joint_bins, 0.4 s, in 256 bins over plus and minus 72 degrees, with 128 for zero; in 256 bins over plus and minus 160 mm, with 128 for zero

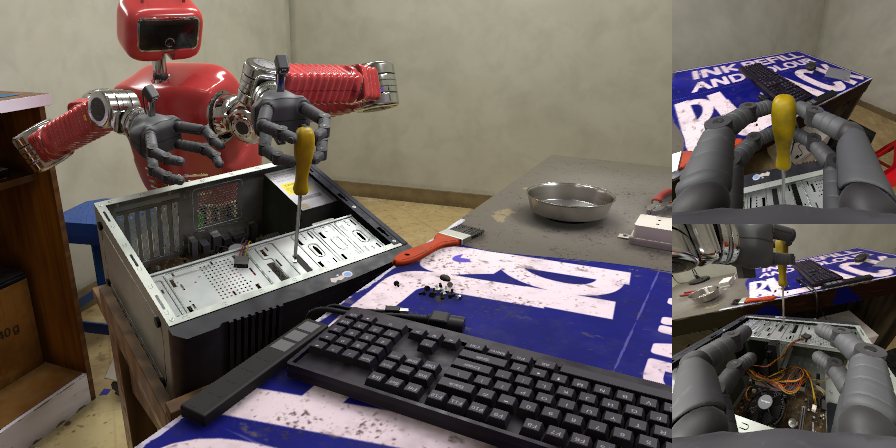R joints 108 -18 -66 67 67 -39 103, 585 410 867, 22 93 -31, 95 -27 -13, 70, tips 18 -43 146, 18 43 147, -18 43 147, -18 -43 147. L joints 8 105 26 105 -144 69 -13, 655 649 922, 68 68 -28, 71 -71 0, 20, tips 18 17 146, 18 -18 145, -18 -16 146, -18 17 146. Torso joints 99. Camera 1417 1042 1104, -86 -39 -33, -40 91 -2

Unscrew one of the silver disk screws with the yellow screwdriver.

128 128 128 128 128 128 128 143 128 128 128 128 128 128 128 128 128 128 128 128 148 92 138 121 160 100 60 9 128 128 128 128 128 128 128 128 128 128 128 128 128
